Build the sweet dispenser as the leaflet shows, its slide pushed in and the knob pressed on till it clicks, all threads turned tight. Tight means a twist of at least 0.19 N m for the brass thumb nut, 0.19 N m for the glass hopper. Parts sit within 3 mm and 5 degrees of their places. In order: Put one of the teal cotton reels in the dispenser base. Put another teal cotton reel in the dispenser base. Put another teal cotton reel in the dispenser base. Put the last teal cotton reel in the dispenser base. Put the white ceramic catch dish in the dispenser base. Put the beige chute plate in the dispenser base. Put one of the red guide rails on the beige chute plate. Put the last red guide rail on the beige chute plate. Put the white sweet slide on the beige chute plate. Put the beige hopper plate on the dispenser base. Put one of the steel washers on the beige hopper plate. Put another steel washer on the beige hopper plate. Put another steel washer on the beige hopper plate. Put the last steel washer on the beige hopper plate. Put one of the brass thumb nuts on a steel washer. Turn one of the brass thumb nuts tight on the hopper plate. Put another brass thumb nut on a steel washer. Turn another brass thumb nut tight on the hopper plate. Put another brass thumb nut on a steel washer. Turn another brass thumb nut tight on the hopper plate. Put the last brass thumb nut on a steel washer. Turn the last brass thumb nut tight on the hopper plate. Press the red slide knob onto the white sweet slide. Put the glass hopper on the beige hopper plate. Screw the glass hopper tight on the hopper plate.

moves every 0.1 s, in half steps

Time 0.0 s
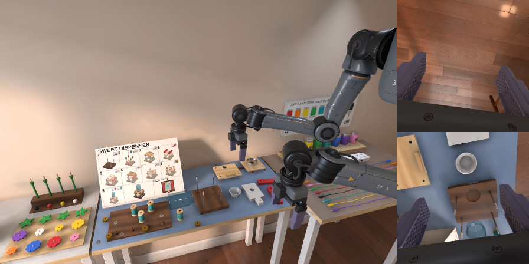C527 R543656487500600500527500404094e630613468 L564646381500600500527500404094e649608356

hold
R493488495503498510500
R481470485506494524500
R471454475509490534500
R464440467510488540500
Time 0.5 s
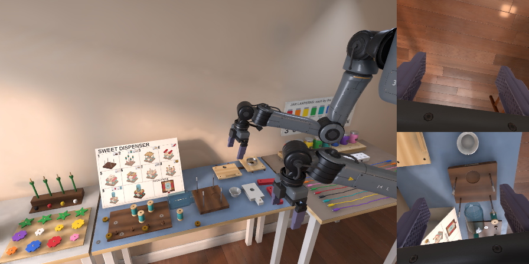C527 R538649483481598505531511406094e635614467 L564646381500600500527500404094e649608356

R464428458508486545500
R465418451507484551500
R465406444504484554500
R465394439501484556500
R470384435499482557500
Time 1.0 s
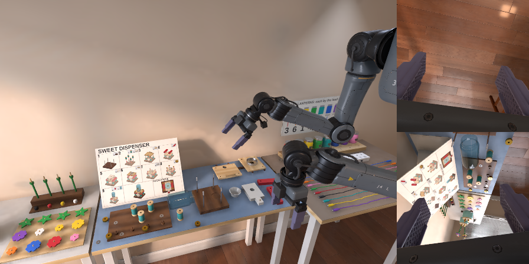C527 R528623468435576502534531411094e646616469 L564646381500600500527500404094e649608356

R474376430498482560500
R481372431496482561500
R488368431495482559500
R496368432494482557500
R502370436493482558500
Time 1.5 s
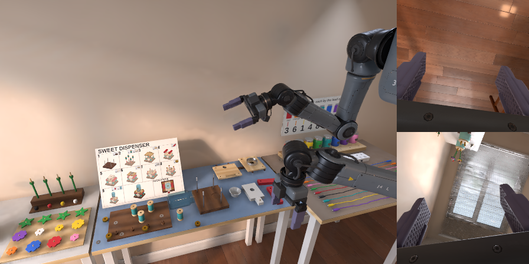C527 R525587449406531486527545415094e653615476 L564646381500600500527500404094e649608356

R509376441491484555500
R517382446491484552500
R520392453492484549500
R521404459493486547500
R523416463493488542500
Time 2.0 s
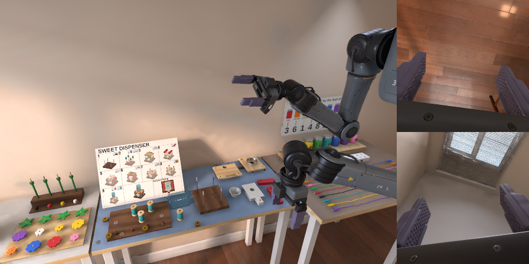C527 R531557435405485472517549415094e655615475 L564646381500600500527500404094e649608356

R523428470493488538500
R516452480495492525500
R507480492498496513500
hold
R499502503500500500500
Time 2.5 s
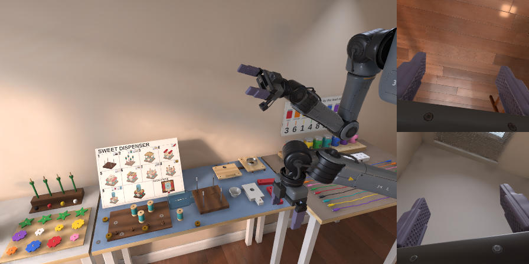C527 R534549432410469468514549414094e654615475 L564646381500600500527500404094e649608356

hold
hold
hold
Le495498491
hold
Le491498487
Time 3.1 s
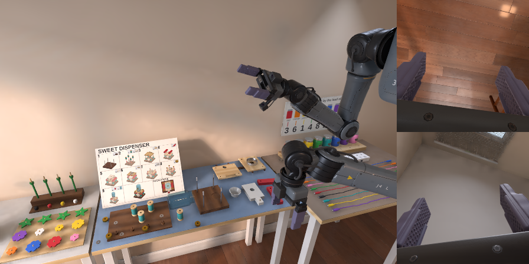C527 R534549432410469468514549414094e655615476 L564646381500600500527500404094e649608355

Le487496484
hold
Le487494489
hold
hold
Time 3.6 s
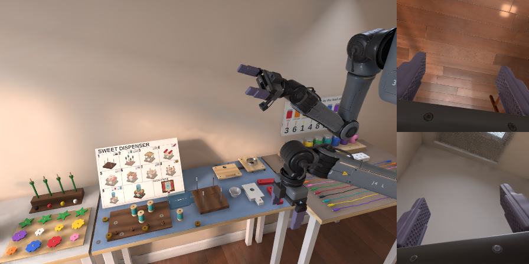C527 R534549432410469468514549414094e655615476 L564646381500600500527500404094e646607352

hold
hold
B501500496
B503501490
B505502483
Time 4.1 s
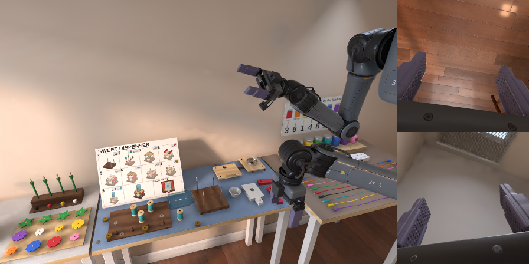C527 R533549434410470470512549414094e655615476 L563646383500600500525500403094e644607352

B506503477
B508504471
B510504464
B512504458
B513505453
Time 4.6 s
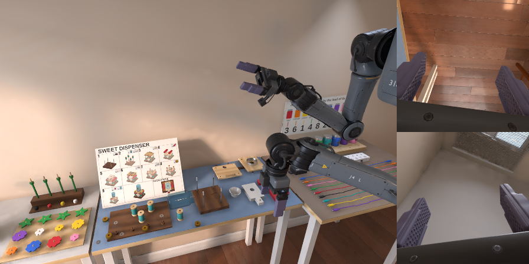C527 R533549450406470482501549413094e659615475 L556646395500600500512500401094e634607353

B514506448
B516506442
B517506438
B518507434
B520507429
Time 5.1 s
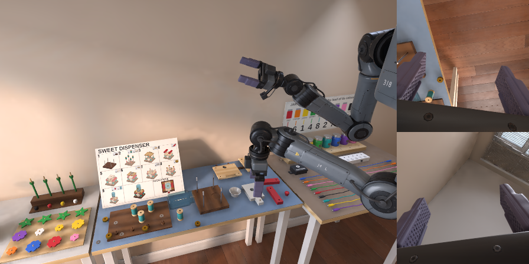C527 R539549476405470504481549415094e666615472 L548646418500600500489500401094e614607359

B521507426
B521507423
B522508421
B523508419
B523508418
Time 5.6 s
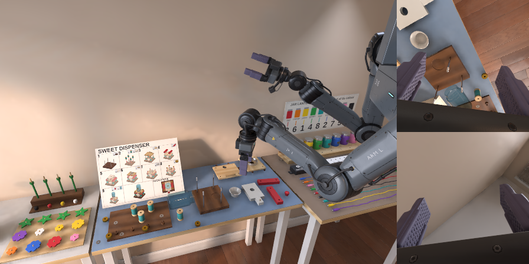C527 R554549508410470532456549425094e675615465 L545646450500600500460500409094e591607373

B523508417
R500500500 B523508416
B523508416
B523508417
B523508419
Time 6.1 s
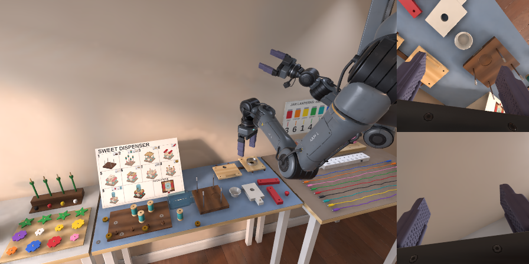C527 R580549535425470559435549442094e681615456 L553646482500600500433500426094e573607395

B522508421
B521508422
B521508425
B520507429
B519507432
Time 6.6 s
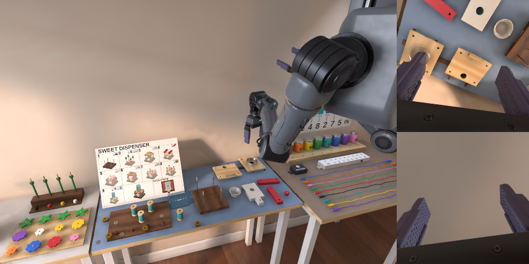C527 R609549551445469578421549463094e684615447 L569646508500600500414500448094e562607419

B518507436
B516506441
B515505446
B514505451
B512505456
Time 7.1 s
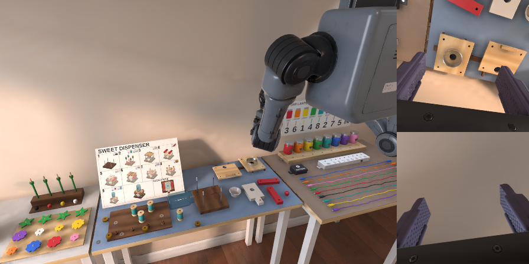C527 R634549557463470588415549481094e684615439 L585646524500600500405500468094e560607439

B510504462
B508502468
B507500474
B505499481
B504500488
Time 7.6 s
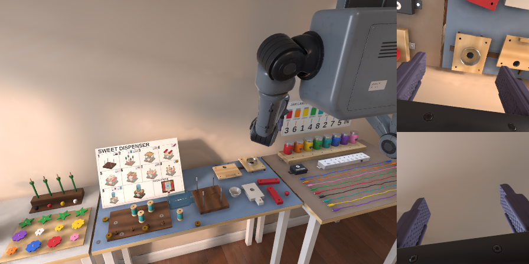C527 R647549558472469591413549490094e684615435 L595646530500600500403500477094e561607449

B502500494
hold
hold
hold
hold
hold
